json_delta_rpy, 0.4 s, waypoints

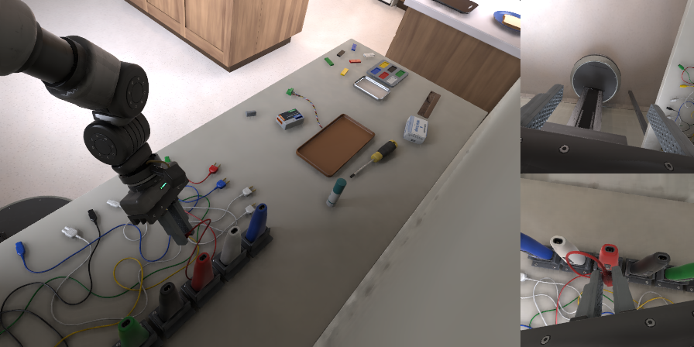R 277 -683 169, 14 -57 -81, -89 -43 15, 14. L 385 -42 442, 0 0 -100, 0 -100 0, 110. Camera 117 -958 735, 50 40 -77, 74 -66 13

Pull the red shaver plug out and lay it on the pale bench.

{"right": {"position": {"x": -7.8, "y": 37.3, "z": -31.7}, "rotation": {"roll": 20.3, "pitch": 9.9, "yaw": 18.8}, "grip": 0.09}, "left": {"position": {"x": 0.0, "y": -0.1, "z": 0.0}}}
